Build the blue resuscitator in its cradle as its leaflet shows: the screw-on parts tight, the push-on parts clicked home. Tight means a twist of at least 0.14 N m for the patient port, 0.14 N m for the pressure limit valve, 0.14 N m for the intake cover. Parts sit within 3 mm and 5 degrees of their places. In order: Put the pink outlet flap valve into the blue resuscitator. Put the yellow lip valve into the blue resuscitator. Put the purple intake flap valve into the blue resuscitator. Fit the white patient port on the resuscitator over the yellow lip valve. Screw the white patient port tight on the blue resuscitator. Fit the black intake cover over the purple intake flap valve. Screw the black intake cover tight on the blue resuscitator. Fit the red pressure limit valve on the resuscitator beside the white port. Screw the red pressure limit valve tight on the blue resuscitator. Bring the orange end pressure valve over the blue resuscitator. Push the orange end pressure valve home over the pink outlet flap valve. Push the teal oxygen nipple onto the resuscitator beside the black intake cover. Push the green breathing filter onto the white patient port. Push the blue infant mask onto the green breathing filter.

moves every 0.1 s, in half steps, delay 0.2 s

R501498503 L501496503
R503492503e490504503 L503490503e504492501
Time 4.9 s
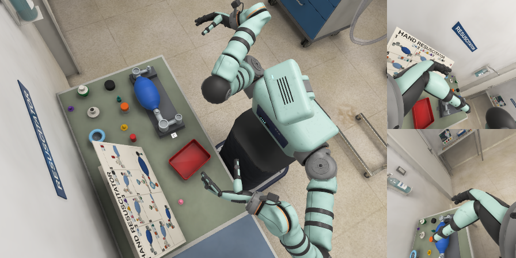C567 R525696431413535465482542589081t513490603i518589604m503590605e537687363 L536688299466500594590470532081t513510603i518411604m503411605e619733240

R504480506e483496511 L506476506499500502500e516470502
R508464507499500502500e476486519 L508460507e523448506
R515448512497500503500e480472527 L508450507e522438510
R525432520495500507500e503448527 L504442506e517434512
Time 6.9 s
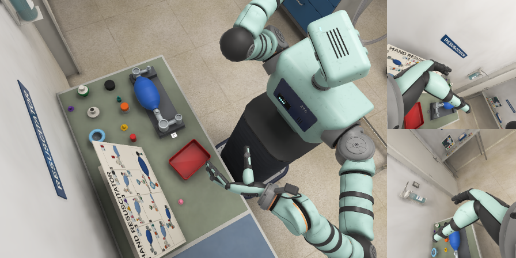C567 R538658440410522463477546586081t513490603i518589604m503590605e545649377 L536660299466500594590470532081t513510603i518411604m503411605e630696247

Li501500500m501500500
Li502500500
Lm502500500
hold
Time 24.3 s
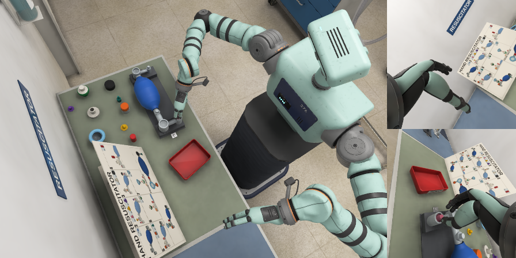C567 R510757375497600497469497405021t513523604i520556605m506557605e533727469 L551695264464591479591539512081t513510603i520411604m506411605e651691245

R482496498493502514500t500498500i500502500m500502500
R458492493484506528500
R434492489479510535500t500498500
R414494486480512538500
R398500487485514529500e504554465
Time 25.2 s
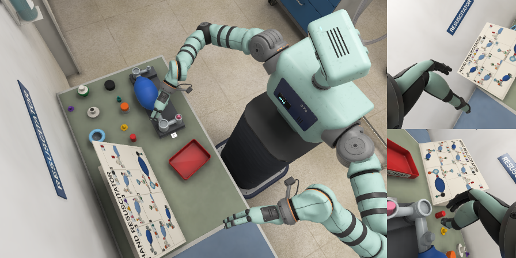C567 R482757371466593483463470412025t513521604i520558605m506558605e536740463 L551695264464591479591539512081t513510603i520411604m506411605e651691245

R425526503498510506500
R442526503495508507500
R458522504495506507500
R478512503
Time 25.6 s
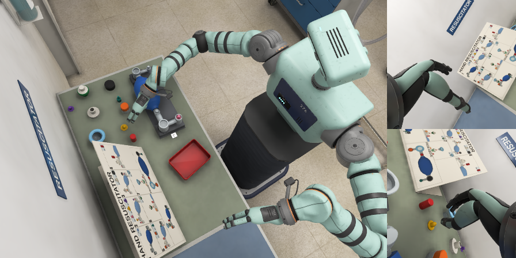C567 R461763370462591484456467417025t513521604i520558605m506558605e532743454 L551695264464591479591539512081t513510603i520411604m506411605e651691245

hold
hold
R502496501
R500498500501500498500
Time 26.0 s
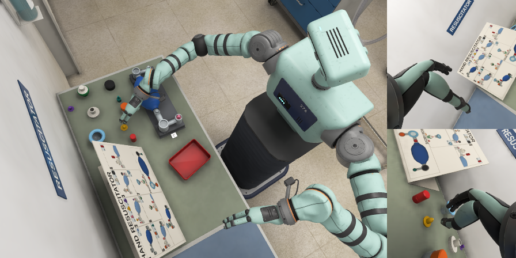C567 R455766371459590483454464419025t513521604i520558605m506558605e531745452 L551695264464591479591539512081t513510603i520411604m506411605e651691245

R492508497502506488500
R483518494504514476500
R480522491508518467500
R482522491509520463500
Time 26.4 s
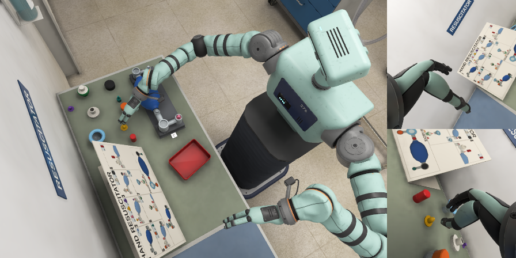C567 R454768370464592486450468420025t513521604i520558605m506558605e530744450 L551695264464591479591539512081t513510603i520411604m506411605e651691245

R486522493508520465500
R487522495509520469500
R490524499509516476500
R496526499509510482500
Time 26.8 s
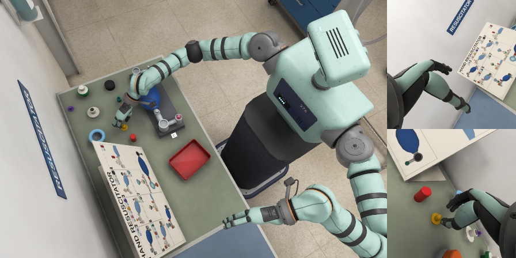C567 R451774369489599495432489427025t513521604i520558605m506558605e524741440 L551695264464591479591539512081t513510603i520411604m506411605e651691245

R500526500505506491500
R502524501
R501514503
hold
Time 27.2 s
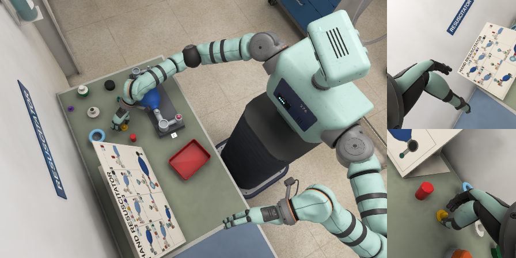C567 R450781369500600500427500432025t513521604i520558605m506558605e521740433 L551695264464591479591539512081t513510603i520411604m506411605e651691245

hold
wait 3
R502494501
hold
hold
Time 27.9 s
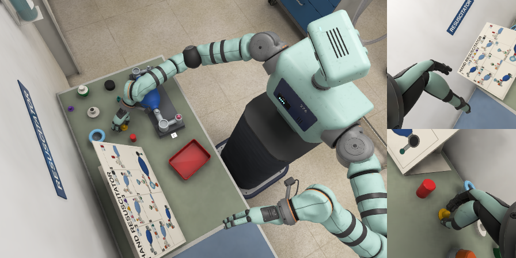C567 R450782369500600501427500432025t513521604i520558605m506558605e522740433 L551695264464591479591539512081t513510603i520411604m506411605e651691245

hold
R504498501500502500500t500505500i500496500m500495500
R506498500500504500500
Ri500496500
Rt500504500i500496500m500495500
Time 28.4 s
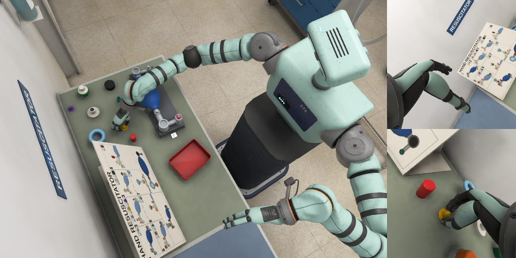C567 R450782369500600500426500433019t513524604i520556605m506555605e522741433 L551695264464591479591539512081t513510603i520411604m506411605e651691245

Rt500503500i500496500m500495500
Rt500503500i500496500
Rt500504500i500495500m500495500
Rt500499500i500495500m499500500
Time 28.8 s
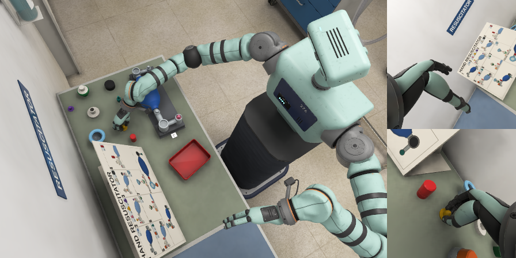C567 R450782369500600501425500433012t513527604i520552605m506551605e522741433 L551695264464591479591539512081t513510603i520411604m506411605e651691245

Rt500501500i500499500m500499500
R501496503t500506498i500499499m500498499
R501482503t501511497i499498499m500496498
R504468501499500502500t501509498
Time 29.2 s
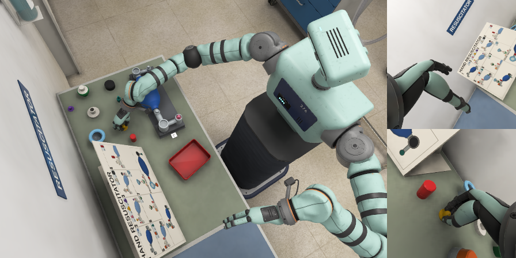C567 R450782369500600500425500433011t513526605i520549606m505549605e522741433 L551695264464591479591539512081t513510603i520411604m506411605e651691245

R515460501495496509500i499496499m499496498
R532458501491492518500i499495498
R557450501491484524500t501507498i499494498
R583442500491474526500t501508497
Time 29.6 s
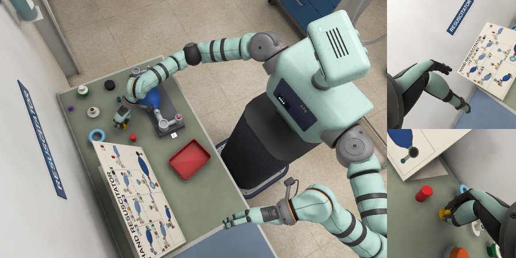C567 R452775369495600498427495432008t513529604i520551606m505548604e522740436 L551695264464591480591539512081t513510603i520411604m506411605e651691245

R598442499496464518500t501510497i499493498e526500563
R605446497502460507500
R601458496508460496500i499492498m500498500
R595470496511462487500i498492497
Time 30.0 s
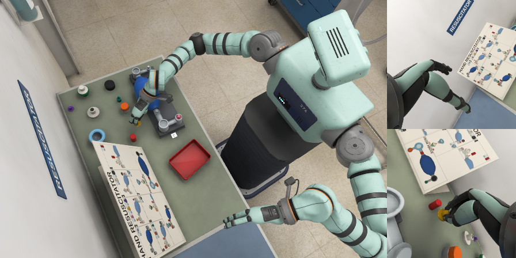C567 R469764368480598491445481419005t513531604i520550606m505546604e528741451 L551695264464591479591539512081t513510603i520411604m506411605e651691245

R580482497514470479500
R563490497513478477500
R544502497509484480500
R528510499507490486500
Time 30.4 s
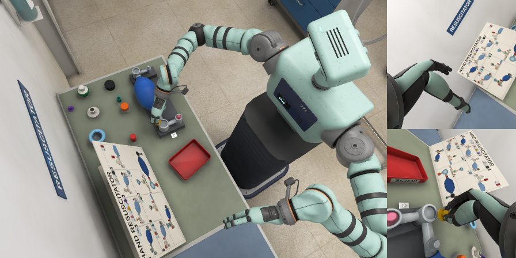C567 R488759368491599496465493407005t512531604i520550605m505546604e528734457 L551695264464591480591539512081t513510603i520411604m506411605e651691245

R513506500
R504500499
R502498501501500498500
hold
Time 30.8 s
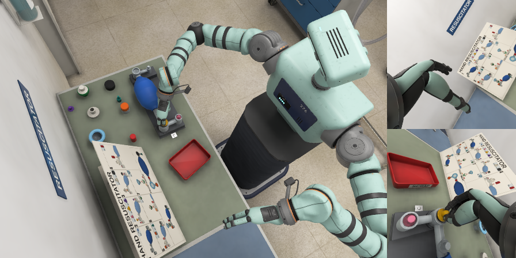C567 R494760367499600500471499404005t512530604i520550605m505546604e526732456 L551695264464591479591539512081t513510603i520411604m506411605e651691245

R502496501
hold
R500500500494500504500
R497506501491500507500
R497508501494500506500
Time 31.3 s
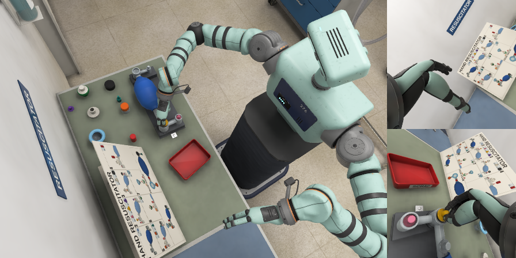C567 R493760367499600499470499404005t512530604i520550605m505546604e526732456 L551695264464591479591539512081t513510603i520411604m506411605e651691245

R499508502
R502508501
R502510501
hold
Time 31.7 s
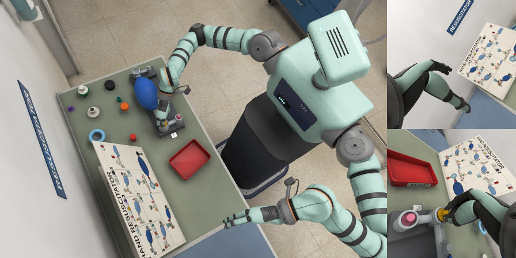C567 R493763367496600495471494405005t512530604i520550605m505546604e528735457 L551695264464591479591539512081t513510603i520411604m506411605e651691245

Rt502510497i499491497
hold
hold
R502498501500502500500t501505499i499496499m500499500
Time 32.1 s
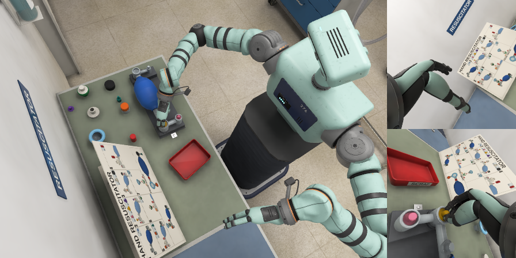C567 R493764367496600495471494405005t512530604i520549605m505546604e529735457 L551695264464591479591539512081t513510603i520411604m506411605e651691245

R502498501500504500500t500500499i499500500m500501500
Rt500499500i499501500
Rt500498500i499502500m500502500
Rt500498500i500502500m500503500
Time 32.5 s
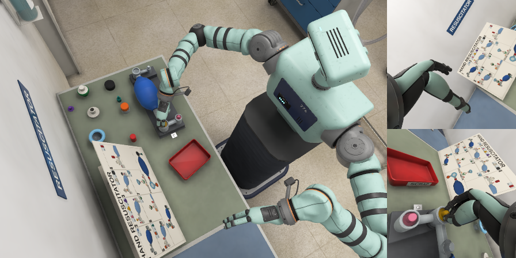C567 R493764367496600495469494405006t512529604i520550606m505546605e529735457 L551695264464591480591539512081t513510603i520411604m506411605e651691245

Rt500497500i500503500m500504500
R502490501t501493500i500507499m500509500
R502482501t501494501i500505500m500508501
R502474501t501496500i500503500
R502468501
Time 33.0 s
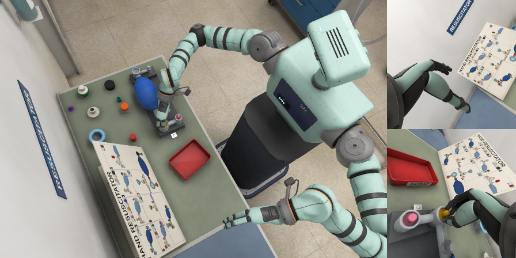C567 R493763367496600496469495405014t512526604i520554605m505551604e528735457 L551695264464591479591539512081t513510603i520411604m506411605e651691245

R502468501m501501500e493492495
R502476501
R502486501
hold
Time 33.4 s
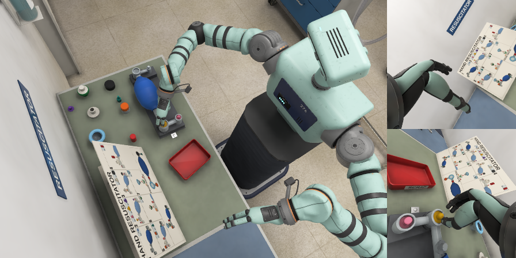C567 R493758367496600496469495405022t513522604i520557605m505557605e527732457 L551695264464591479591539512081t513510603i520411604m506411605e651691245

hold
hold
R498486525495502513500
R491474548491506526500
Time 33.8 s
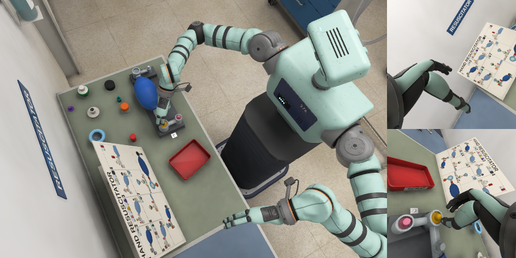C567 R493756367496600496469495405022t513522604i520557605m506557605e527732457 L551695264464591479591539512081t513510603i520411604m506411605e651691245

R483464572489510530500
R477458587492514529500e555486573
R477458589495516526500e552486561
R477458583498516518500e546484550
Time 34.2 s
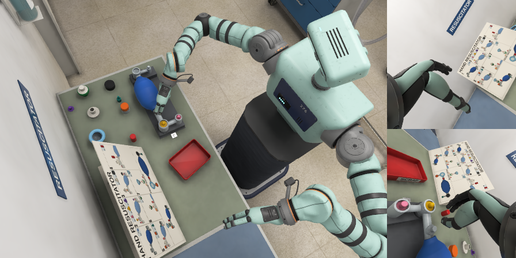C567 R489751379478597490466482408022t513522604i520557605m506557605e533730468 L551695264464591480591539512081t513510603i520411604m506411605e651691245

R479462571500514513500
R480466561500512511500
R484470552501508509500
R490476541499506508500
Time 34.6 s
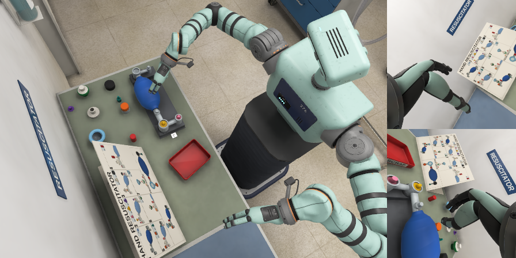C567 R483742396464593491459476412022t513522604i520557605m506557605e544727480 L551695264464591480591539512081t513510603i520411604m506411605e650691245

R496486522
R500494506
hold
hold
